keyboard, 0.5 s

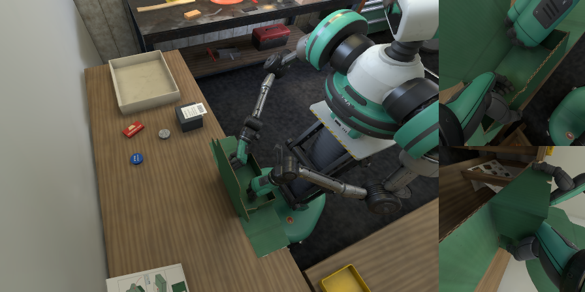R 50 832 460, -81 54 -24, 34 10 -93, 0, tips 15 41 123, 20 54 125, 5 52 125, -12 50 121, -27 49 109. L 198 843 353, 24 97 1, 97 -24 7, 47, tips 15 -14 124, 21 -75 125, 4 -77 125, -13 -80 121, -27 -82 109. Base. Camera 867, 2 83 56, 100 -3 0

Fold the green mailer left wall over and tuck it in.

R> thumb -1 0 0 ring 1 -2 -1 L> d2 f7 l1 z6 index 0 -4 0 middle 0 -3 1
